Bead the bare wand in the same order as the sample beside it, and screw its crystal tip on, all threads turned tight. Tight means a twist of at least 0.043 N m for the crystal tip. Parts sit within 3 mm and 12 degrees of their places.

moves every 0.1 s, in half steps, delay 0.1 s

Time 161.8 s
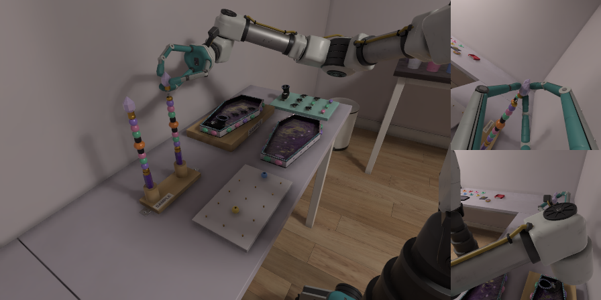C535 R463551393459502409409495541021t500482699i514507699m486507700e583556447

R501512497
R499510496
R499508496
R499506496
R501506497
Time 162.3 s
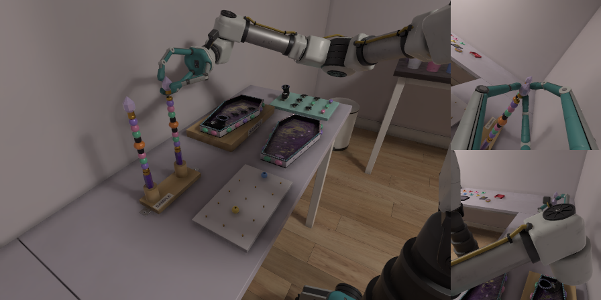C535 R463553393459505409409495541021t500482699i514507699m486507700e583556447

R501506497
R501504497
R502504496
R502504496
R501504497
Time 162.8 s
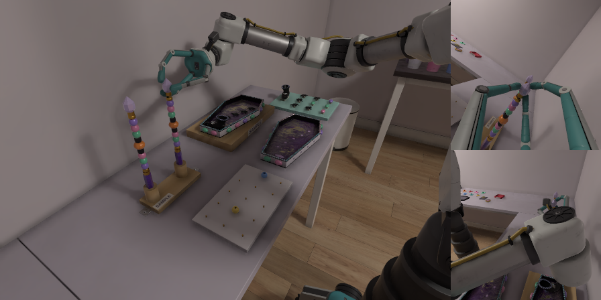C535 R463554393459505409409494541021t500482699i514507700m486507700e583557446

R501498497i491491496m507492496
Rt500511497
Rt500510497m506493497
hold
R501498497
hold
Rt500506498i495495498m503496498
Rt500501500i500499500m500499500
Rt500499500i501500500m499500500
Rt500499500i501501500m499501500
Rt500498500i502501500m498501500
Rt500498500i502501500m497501500
Rt500493500i508504500m492505500
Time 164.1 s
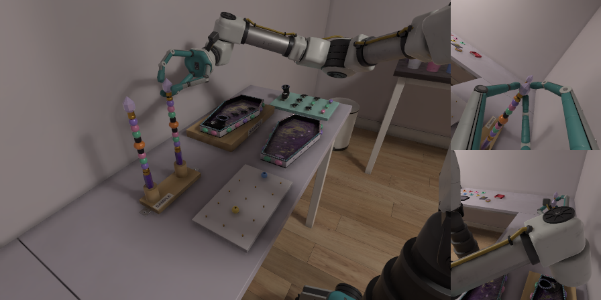C535 R463554393459505409409495541025t500479700i516508700m485508699e583557446

Rt500493500i508505500m492505500
hold
Rm497502500
hold
Ri500501500
hold
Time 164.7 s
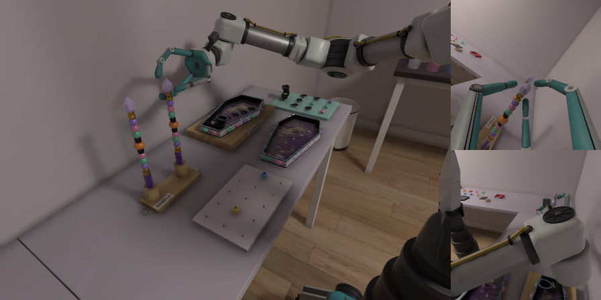C535 R463554393459505409409495541044t500471700i524514700m475514699e583557446

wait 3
R501496497503500498500
R501494497513500494500
R501492497522500490500
R501488497533500485500
R501488497541500482500
R501486497544500480500
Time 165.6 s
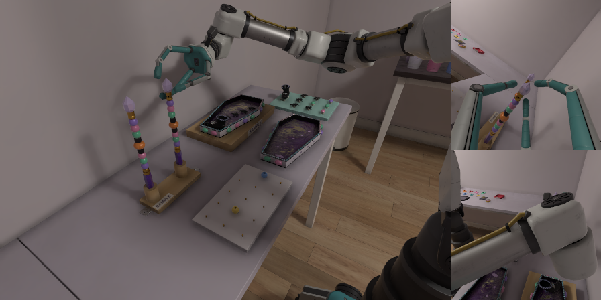C535 R463554393459515410409495540044t500471700i524514700m475514699e583552448

R501488497546500479500
R499488496546500479500
R498486494549500479500e472420509
R499486491549500479500e467420505
R498484489549502479500e464420500
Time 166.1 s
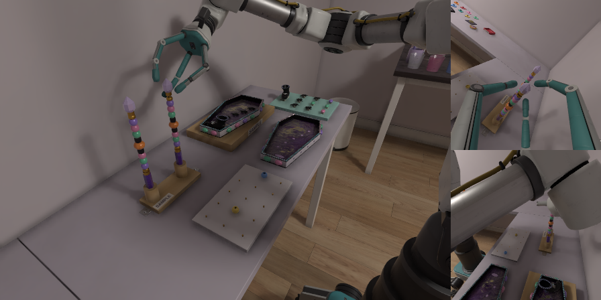C535 R463555393464546419408496538044t500471700i524514700m475514699e579538451

R498486489547502480500e461422495
R497486488546500479500e452430487
R497488488546500479500e449430482
R497488488548500477500
R497488488549500479500
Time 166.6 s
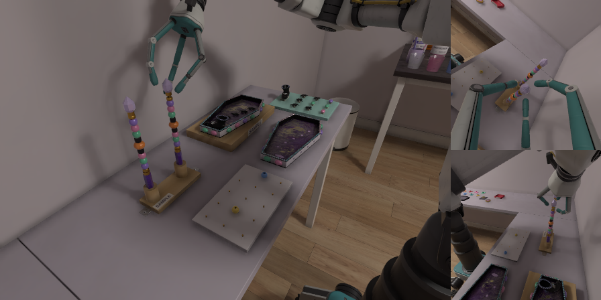C535 R463554393471571436407496538044t500471700i524514700m475514699e571523450

R497490485549500479500
R497490485547500480500
R497492485547500480500
R497492485547500480500
R497494485549500479500t500506500i495497500m504498500
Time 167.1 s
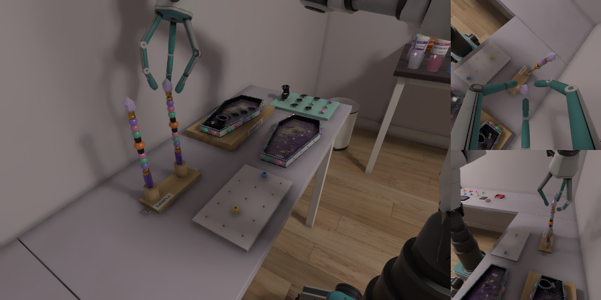C535 R463554393484592465407498536044t500471700i524514700m475514699e559510443

R497494485546502479500
R497494485543502481500m504498500
R498494487535500484500t500503499i496498499m504498499
R500496490527500489500t500501500i499500500m502499500e468470464
hold
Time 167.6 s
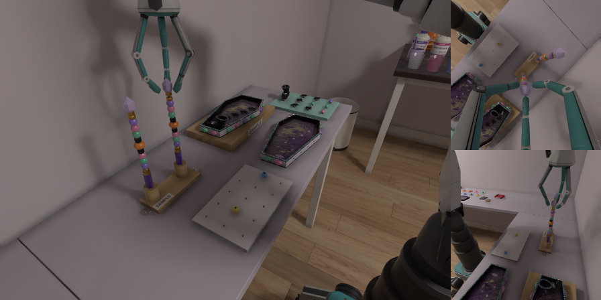C535 R463554392497600493407500537032t500478700i519511700m480511699e548500433

Rt500499500
Ri501500500
hold
R501498497
hold
Rt500504500i496497500m504498500
hold
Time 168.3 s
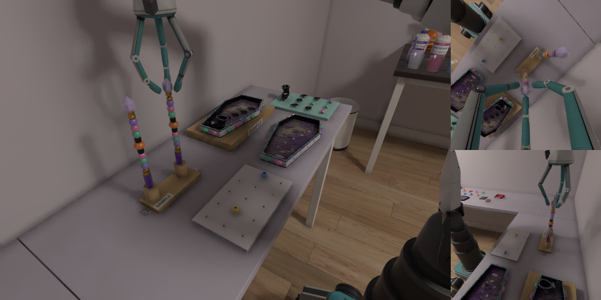C535 R463554392500600500407500536032t500477699i519511700m481511699e546498430

Rt500504500i496498500m504498500
Rt500504500i495498500m504498500
R499498496500520500500t500504500i495498500m504498500
R499498496500562500500t500504500i499500500m504498500
R501498497500606500500t500503499i495497498m505497498
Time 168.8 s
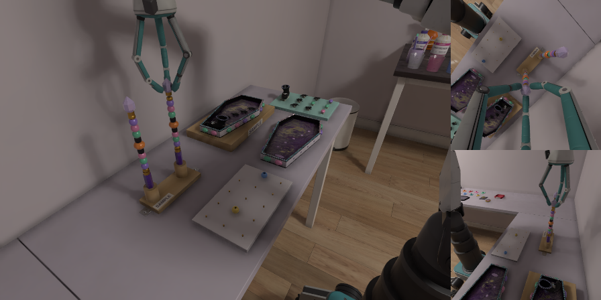C535 R463554392500600500408500538021t500483699i514508700m486508700e546498430

R501498497500488500500t500507497i489494495m509494496e501504502
Rt500510496i484491493m513491494
hold
Ri486492495m513493495
Ri487492495
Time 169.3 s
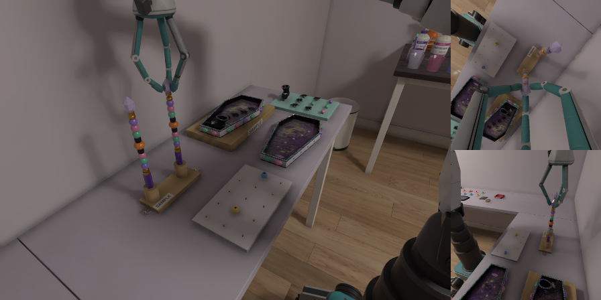C535 R463554392500600500413500550018t500484699i513508699m487507699e546498430

R501496497500506500500
R501496497502546499500
R501496497502590499500
R502498496502622499500e499486496
R502498496500636500500
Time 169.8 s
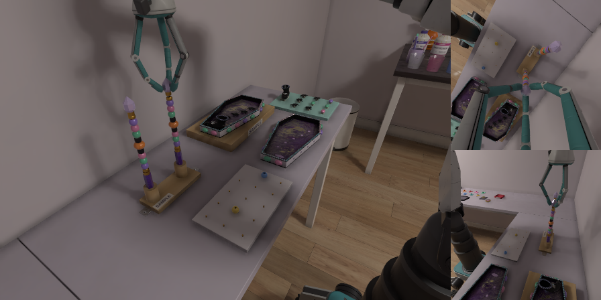C535 R463554392500600500418500557018t500484699i513508699m487507699e545497430

R503498498501640502500
R502498499501642502500t500506498i490494497m509495497
R502498499500644500500t500502499i497498499m503499499e504478499
R502498496500624500500t500499500i501500500m499500500
R502498496500546500500t500499500i501501500m499501500
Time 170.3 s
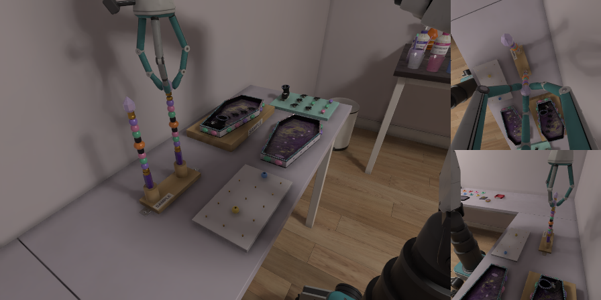C535 R463554392500600501487499599019t500484699i514507699m487507699e546494430

R501496494500460500500t500498500i501501500m498501500
R499498496500394500500t500498500i501502500m498501500e497516502
R499498496500362500500t500498500i502501500m498501500
R501498497500350500500i502501500m497501500
R501498497500346500500t500499500i502501500m498501500
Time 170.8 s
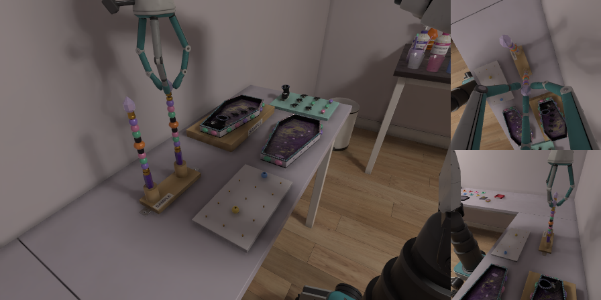C535 R463554392500600500481500598025t500481699i516510699m484509699e546494430

R501498497500346500500e494522502
R501498497500346500500t500499501
R502498496500346500500
R502498496502344499500e494516499
R501498497502344499500
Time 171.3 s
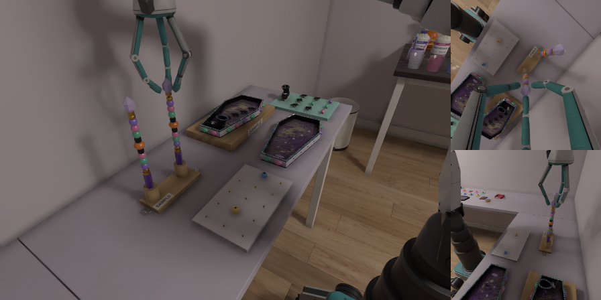C535 R463554392500600500406500534029t500479700i518510700m482510699e545498430

R499498496500344500500
R499498496500346500500e503496501
R501500497500346500500e503490501
R502496499500346500500
R502498496502344499500
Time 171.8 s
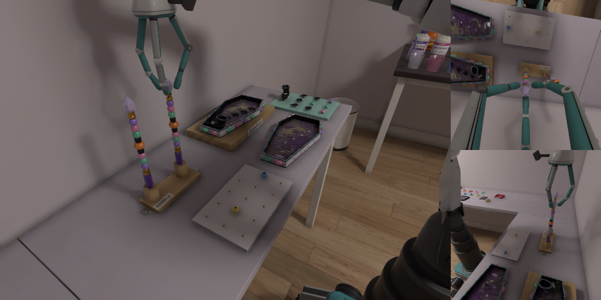C535 R463554392500600500423500436029t500479700i518510700m482510699e545499430

R501498497502344499500e497512499
R501498497500344500500e497506499
R501498497500346500500e506486501
R501498497500346500500
R501498497500346500500e500500500
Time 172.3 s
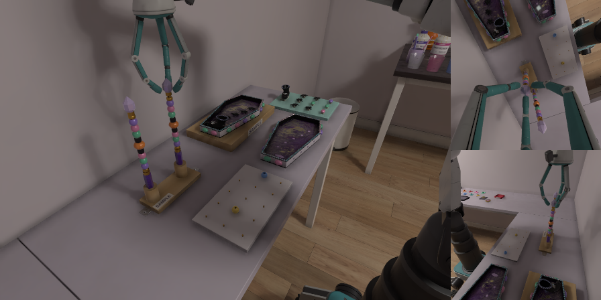C535 R463554392500600500517500401029t500479700i518510700m482510699e545500430

R501498497500346500500
R501498497500346500500e494514499
R501498497500344500500t500504500i497498500m503499500
R501498497500344500500t500506500i496498500m504498500
R502498496500366500500t500506500i496498500m504498500e498512501
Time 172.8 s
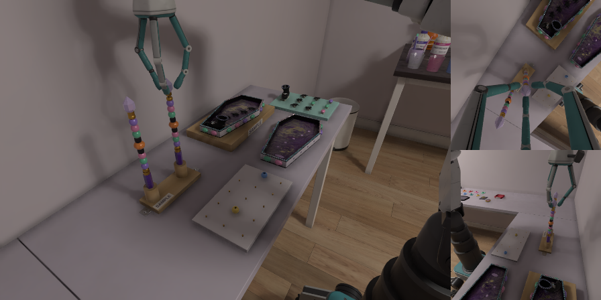C535 R463554392500600500594500465028t500480700i518510700m483510699e545501430

R501498497501446502500t500506500i496498500m504497500e504492502
R501498497501536502500t500501500i499500500m500499500e507468500
R501498497501606502500t500505498i494496498m506497498e509460499
R501498497500638500500t500509497i489493496m511494496
R501498497500650500500t500512495i485491494m515491494
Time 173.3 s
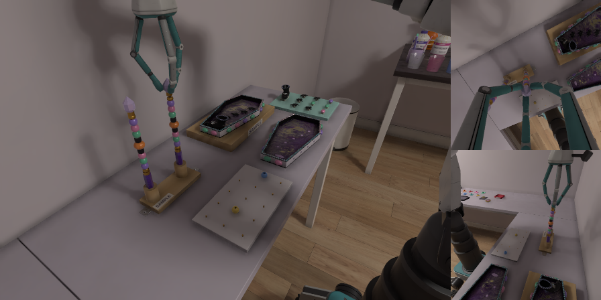C535 R463554392500600500600500500021t500485700i515509700m485509700e545498430

R501498497500654500500t500511496i485492494e506478498
R501496497500654500500
R502496496500656500500
R502496496500654500500
R501496497500656500500e504476495
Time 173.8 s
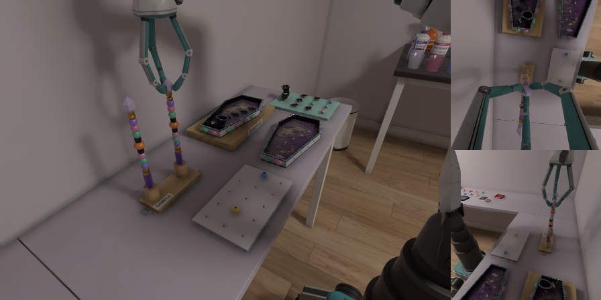C535 R463554392500600500545500411018t500486699i514508699m486509699e546494430

R501496497500654500500
R501496497501656502500e508468494
R501498497501654502500
R501498497500656500500e504472492
R502498496500654500500t500510497i485494495
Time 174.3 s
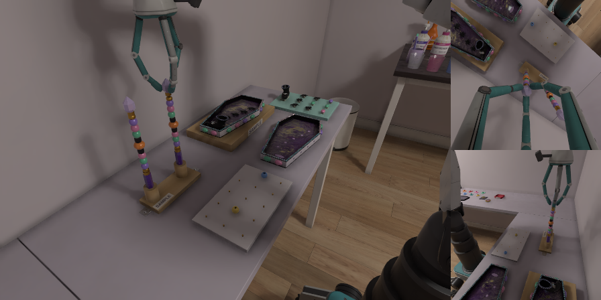C535 R463554392500600500445500416018t500486699i514508699m486509699e547488429

R501498497500656500500
R501498497500654500500
R501498497500656500500
R501498497500654500500
R501498497500656500500e505474489
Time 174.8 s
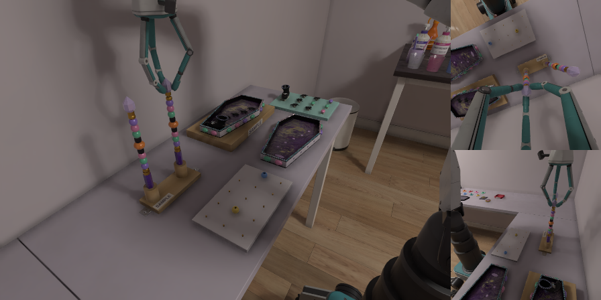C535 R463554392500600500400500505018t500486699i513508699m486508699e548484427

R501496497501654502500
R501496497501656502500
R502496496501654502500e507466486
R502498496500654500500t500507498i490495497m510494497
R501496497500654500500t500502499i497499499m503498499e504462478
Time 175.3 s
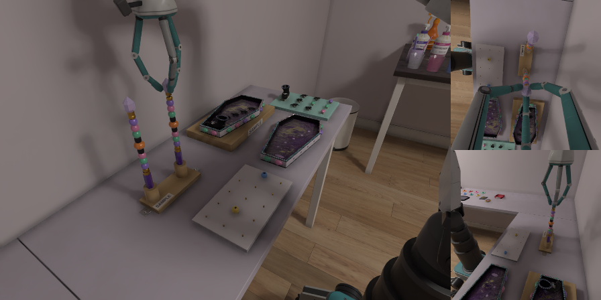C535 R463554392500600500454500589018t500486699i513508699m486508699e549478425

R501498497500644500500t500499500i501500500m499500500
R501496497500604500500t500499500i501501500m499501500
R501498497501560502500t500498500i501501500m498501500
Rt500498500i502502500
Rt500496500i503502500m497501500
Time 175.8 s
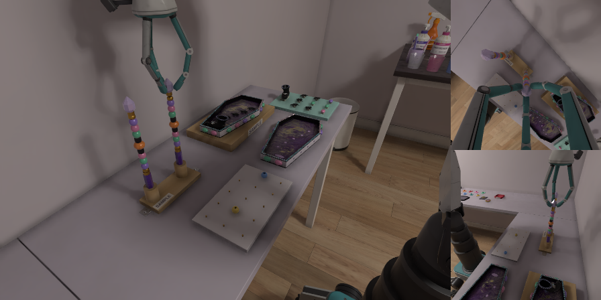C535 R463554392500600500533500594022t500485699i516509700m484510700e550472421

R501498497500502500500t500496500i502501500m498501500
hold
R501498497500490500500t500498500
R501498497500450500500i501500500
R501498497500406500500e496526515
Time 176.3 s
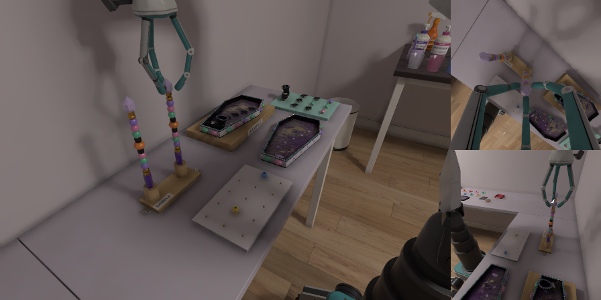C535 R463554392500600500538500592029t500479699i518511700m482511700e550472421

R502498496499372498500
R501498497500358500500
R501498497500352500500e490538517
R501498497500350500500
R501498497500350500500
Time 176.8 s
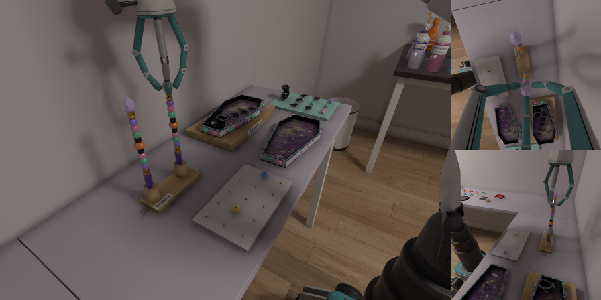C535 R463554392500600500463500593030t500479699i519511700m482511700e549478425

R502498496500350500500e493538514
R501498497500350500500
R501498497500348500500e495532511
R501498497500348500500
R501498497500348500500
